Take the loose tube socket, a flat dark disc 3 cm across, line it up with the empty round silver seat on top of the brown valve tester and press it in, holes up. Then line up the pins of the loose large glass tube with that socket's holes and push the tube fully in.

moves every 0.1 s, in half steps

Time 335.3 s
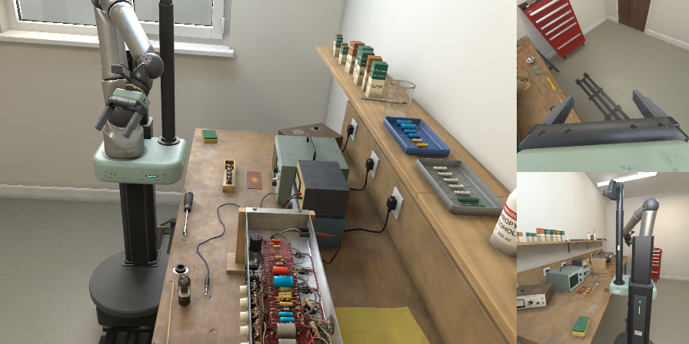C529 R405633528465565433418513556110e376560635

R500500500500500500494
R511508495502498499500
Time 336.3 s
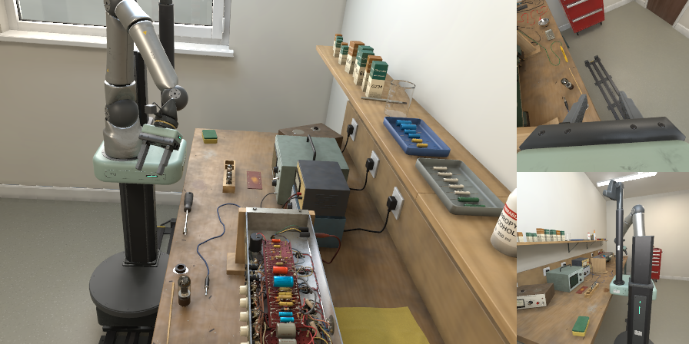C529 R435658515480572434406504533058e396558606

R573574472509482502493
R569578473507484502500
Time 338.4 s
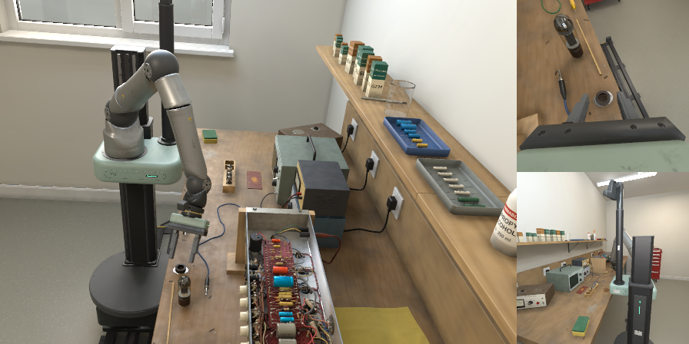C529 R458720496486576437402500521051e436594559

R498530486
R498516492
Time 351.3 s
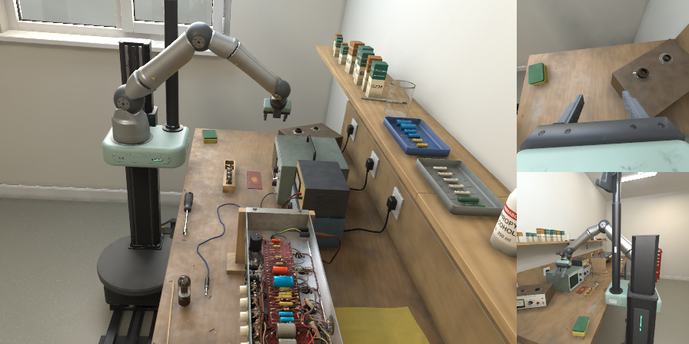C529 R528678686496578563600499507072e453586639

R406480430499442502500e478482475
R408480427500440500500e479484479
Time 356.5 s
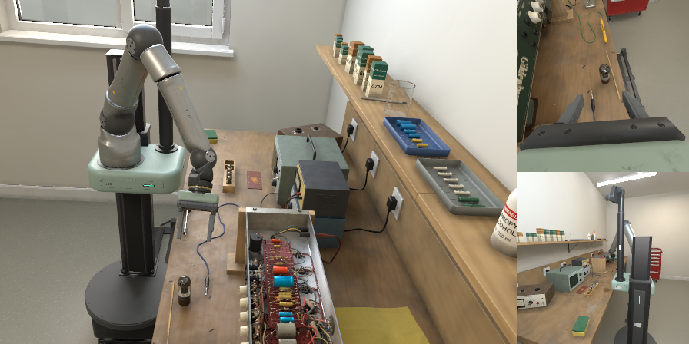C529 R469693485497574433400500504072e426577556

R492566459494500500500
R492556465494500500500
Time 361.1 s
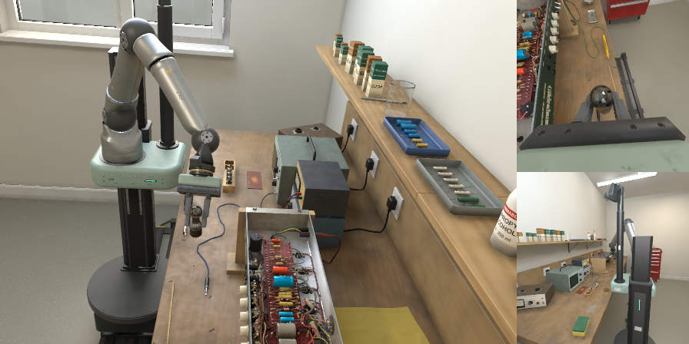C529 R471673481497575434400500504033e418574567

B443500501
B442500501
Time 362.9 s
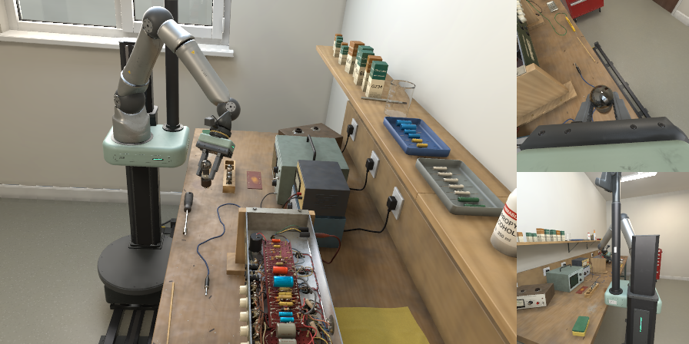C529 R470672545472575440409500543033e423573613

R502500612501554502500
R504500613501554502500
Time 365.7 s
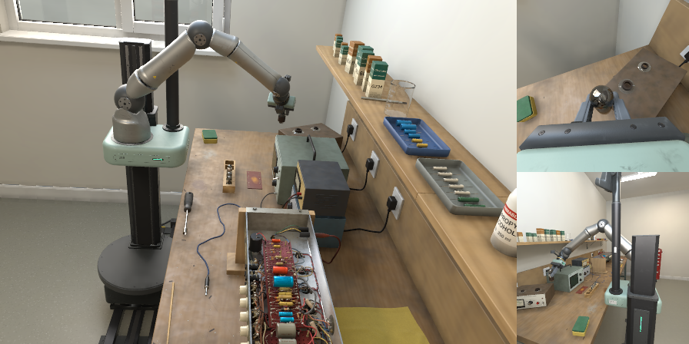C529 R539674698515571568597501477033e453586644

R594506558499554498500
R588512551499548498500
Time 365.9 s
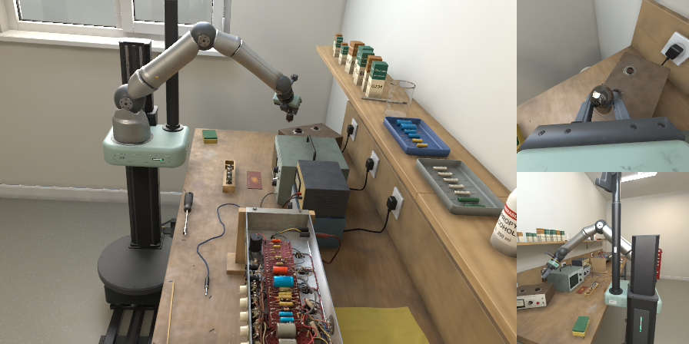C529 R552675706532571562589501454033e455588650

R572524537501538498500
R553534524501526498500
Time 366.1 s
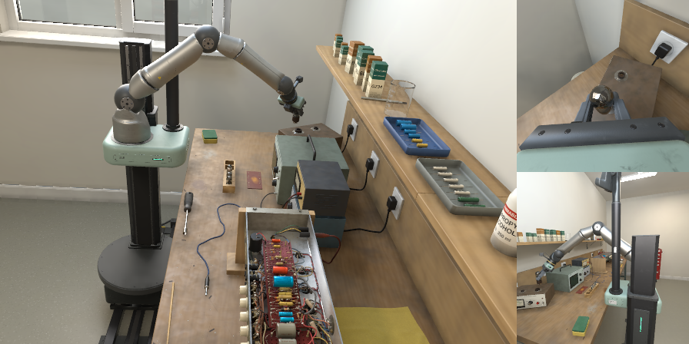C529 R558678710539571559582501443033e458591655

R534538511499514498500
R520536503
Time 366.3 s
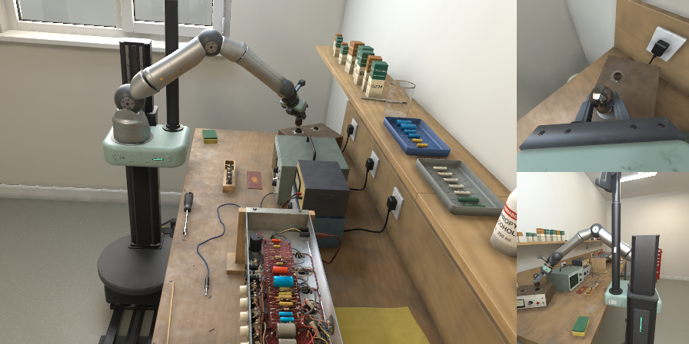C529 R562683711542571557580501440033e461595657

R508520500499502498500
hold
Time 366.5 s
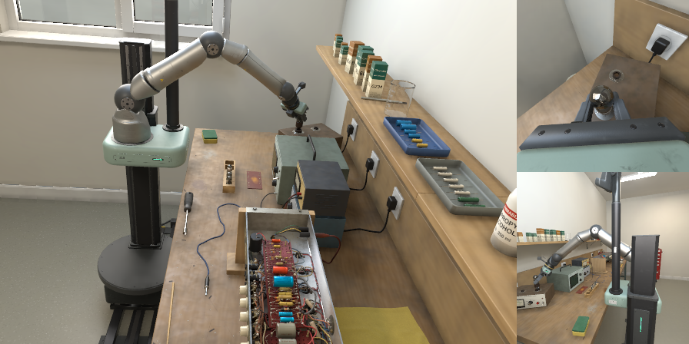C529 R562684711542571556580500439033e462597657

hold
R500504500
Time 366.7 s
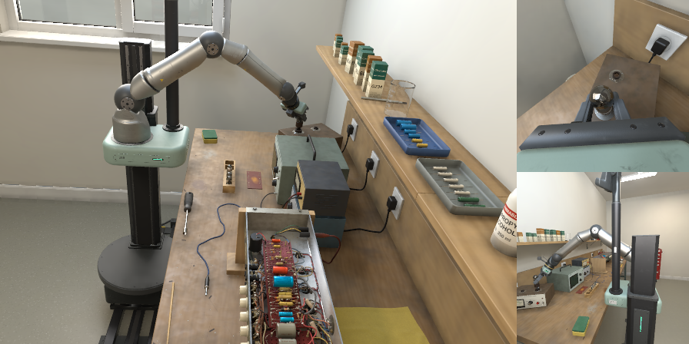C529 R562684711543571556580500439033e462597657

R500508500
R500508500
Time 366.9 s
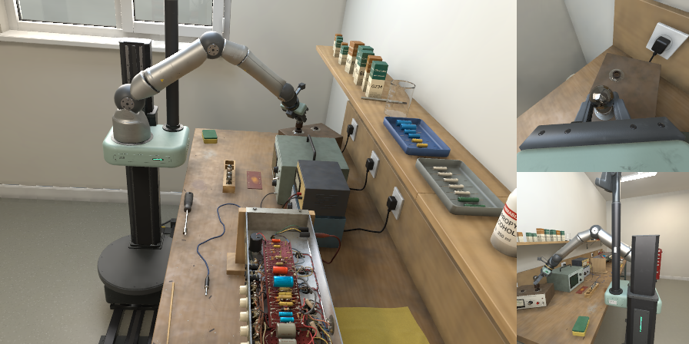C529 R562685711542571556580500439033e462597657

R500508500
R500510500
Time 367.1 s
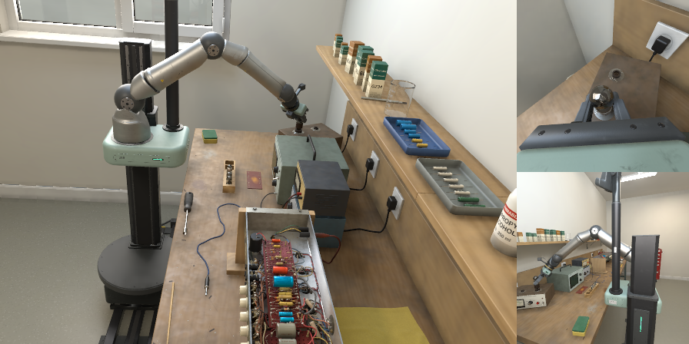C529 R563686711543571556580500439033e463598656

R498512501
hold
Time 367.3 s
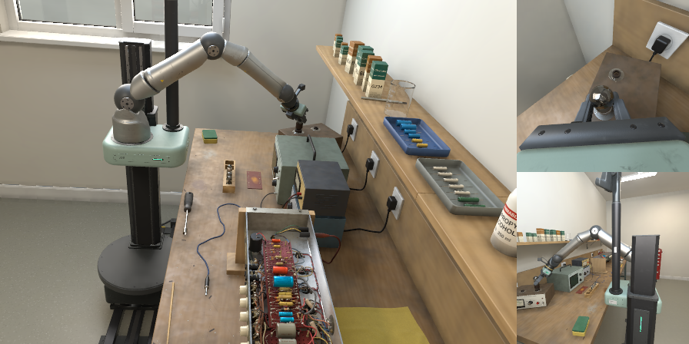C529 R562686711543570556580500439033e463598656

hold
R498516501
R498524501
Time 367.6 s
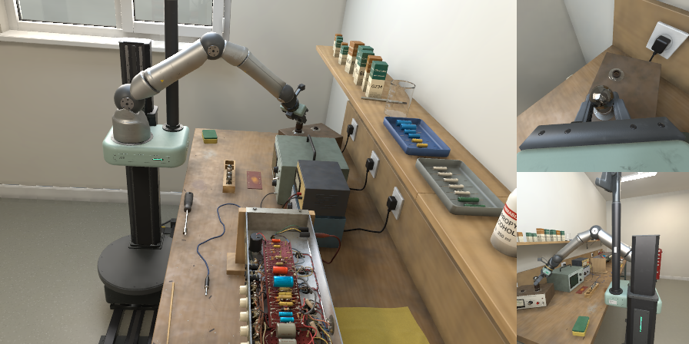C529 R562687711543570556580500439033e463598656

R500530500
R500536500
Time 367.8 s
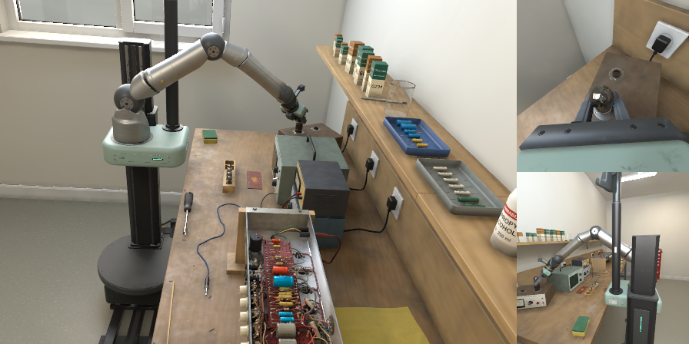C529 R562687710544570557580500439033e464598656

R500542500
R500546500
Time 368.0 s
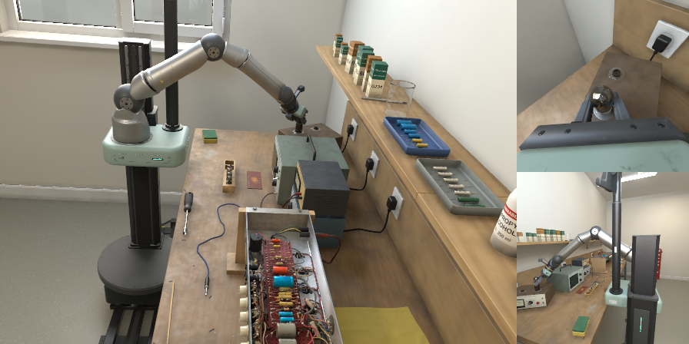C529 R562688710544570557580500439033e464599655

R498540501
hold
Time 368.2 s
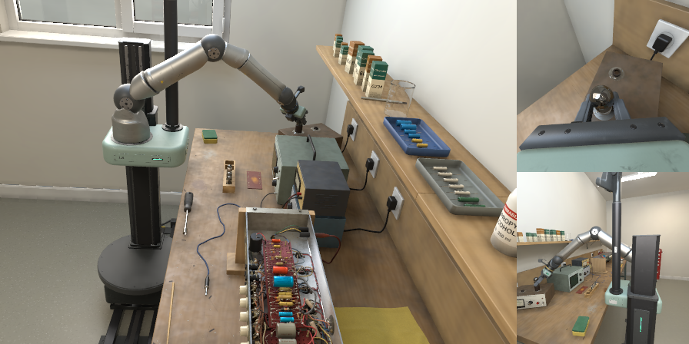C529 R562688710544569557580500439033e464599655

hold
R498530501
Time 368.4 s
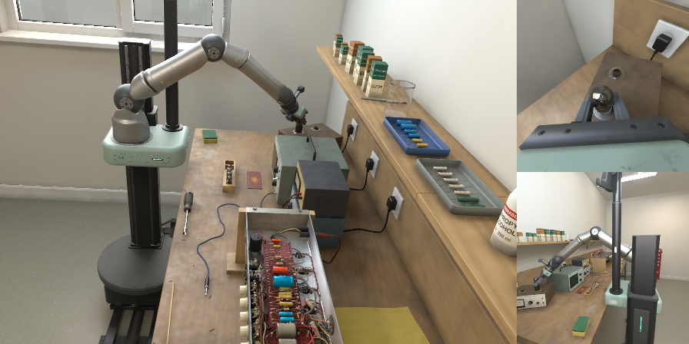C529 R562688710544569557580500439033e464599655

R498518501
R498506501
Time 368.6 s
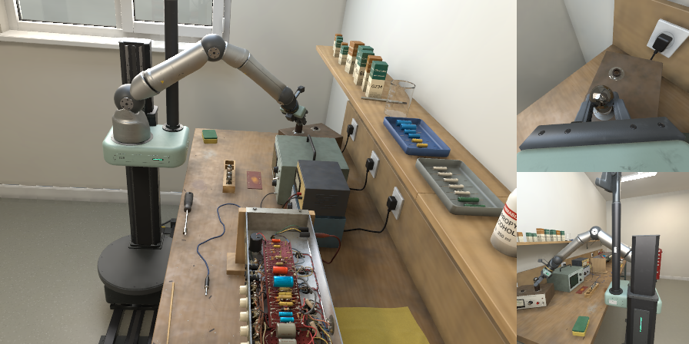C529 R563688711543570557580500439033e464599655

R498498501
R498496501
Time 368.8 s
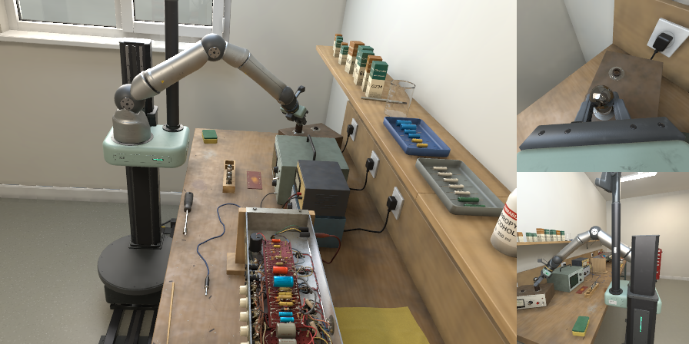C529 R563688711543570556580500439033e464599656

hold
hold
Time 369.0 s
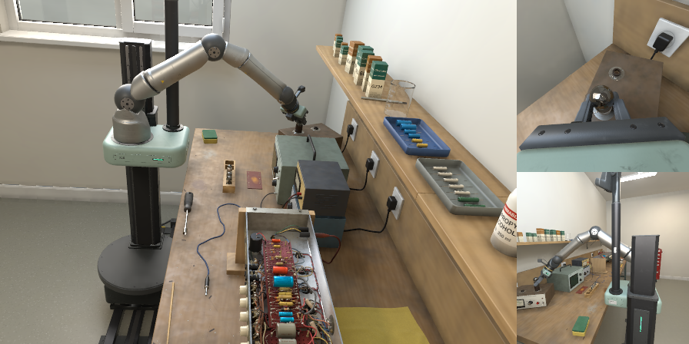C529 R563688711543571556580500439033e464599656

R500498500500500500510
R500500500500500500527
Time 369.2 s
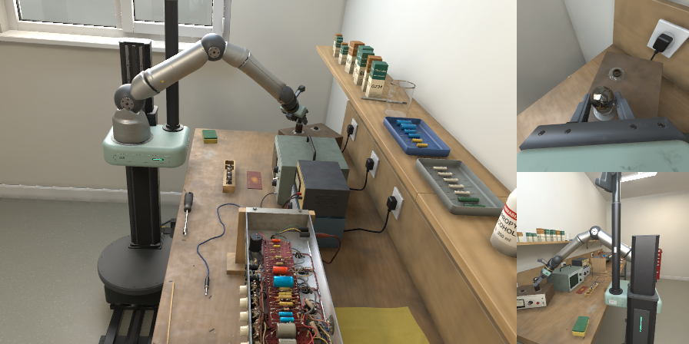C529 R563688711543570557580500439057e464599656

hold
R497502497499500502506
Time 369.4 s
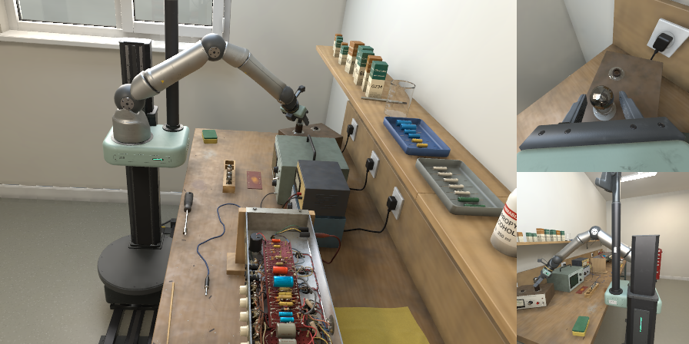C529 R563688711543571556580500439060e464599656

R487496485
R476488468500500500506
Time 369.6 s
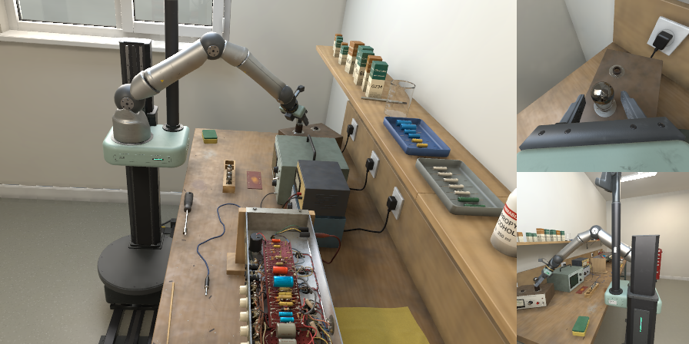C529 R561687708542571556580500439072e463598655

R464474448
R453462439
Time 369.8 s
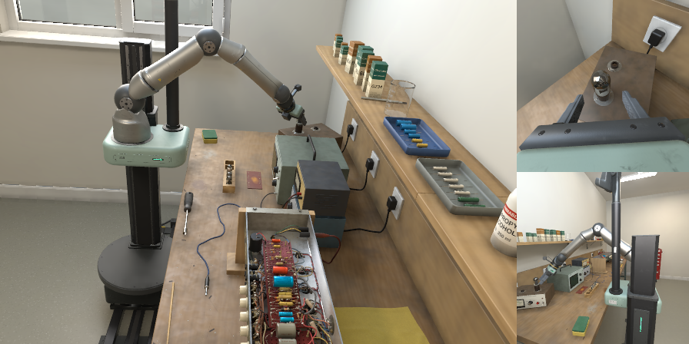C529 R556684702543571556579500439072e460593651

R453456441
R459458447
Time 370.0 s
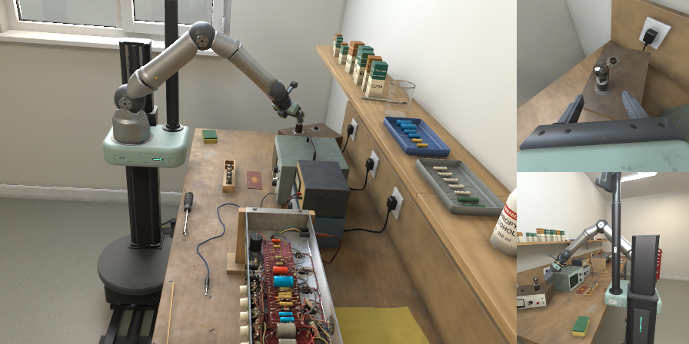C529 R551679695543571556579500439072e455587646

R470466461e466466489
R482476474
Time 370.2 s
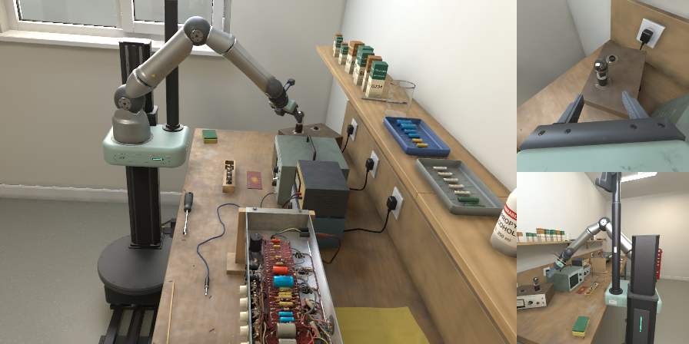C529 R548675692543571556579500439072e450583645

R493490490
hold
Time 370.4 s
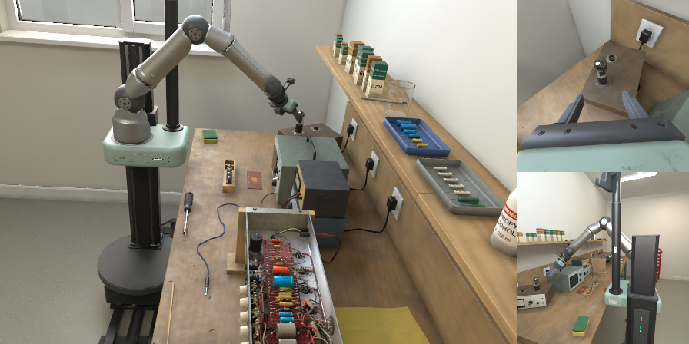C529 R548675691543571556579500439072e449582644

R498500501
hold
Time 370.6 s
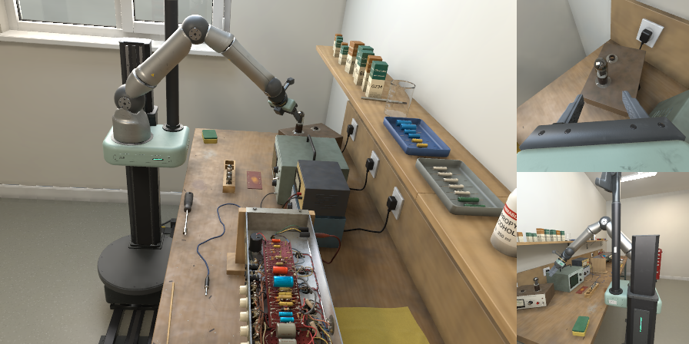C529 R547675691543571556580500439072e449582644

R500500500
hold
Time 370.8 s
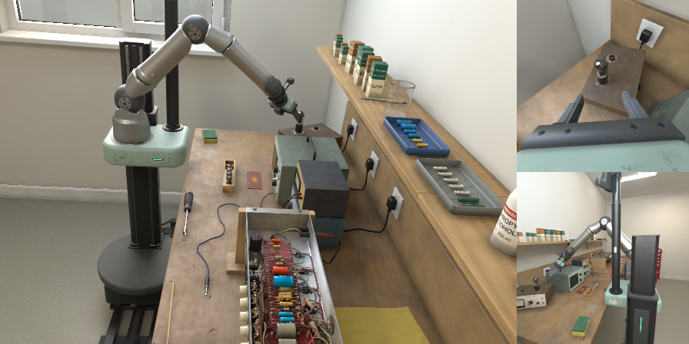C529 R547675691543571556580500439072e449582644

hold
hold
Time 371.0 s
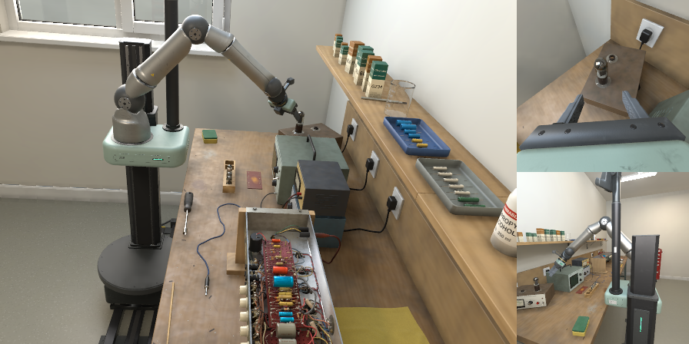C529 R547675691543571556580500439072e449582644

hold
hold
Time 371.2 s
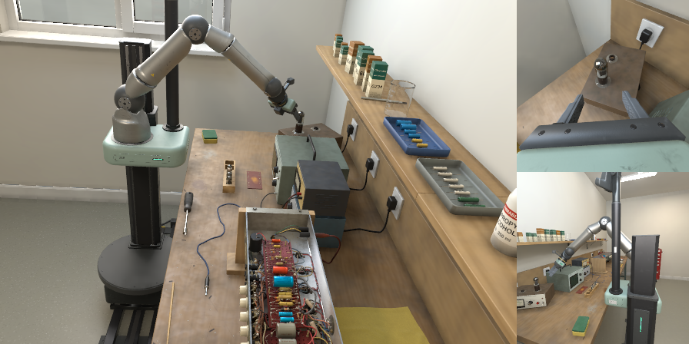C529 R547675691543571556580500439072e449582644

hold
hold
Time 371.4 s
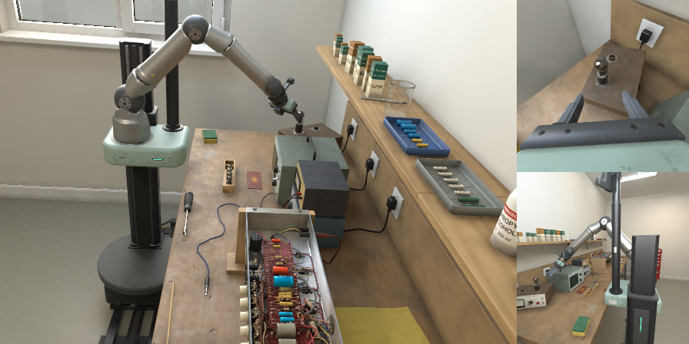C529 R547675691543571556580500439072e449582644

done
